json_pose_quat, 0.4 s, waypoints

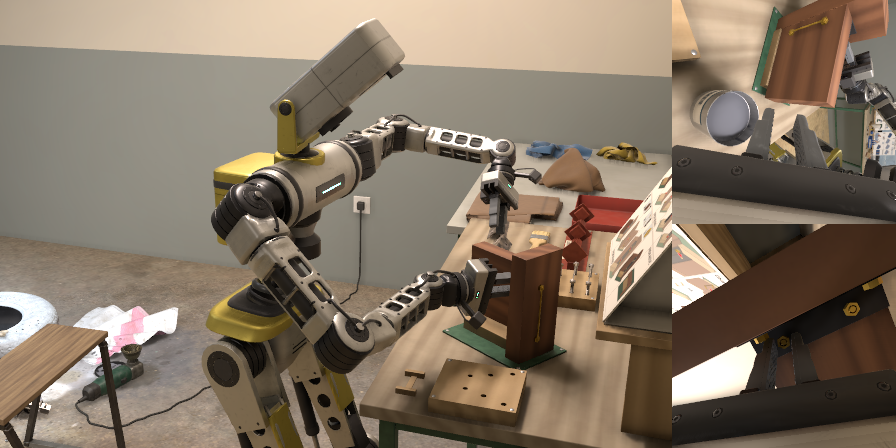R 454 180 969, 66 75 -7, -22 10 -97, 18. L 336 405 1007, 21 -74 -64, -29 -67 68, 24. Base. Camera 880 -1400 1667, -45 83 -33, 88 47 0
{"right": {"position": [0.454, 0.180, 0.969], "rotation": [0.663, -0.650, 0.335, -0.163], "gripper": 0.018}, "left": {"position": [0.336, 0.405, 1.007], "rotation": [0.396, 0.901, -0.091, 0.156], "gripper": 0.024}, "base": [0.000, 0.000, 0.000]}

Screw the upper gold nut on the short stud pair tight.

{"right": {"position": [0.454, 0.181, 0.965], "rotation": [0.621, -0.651, 0.053, -0.432]}}
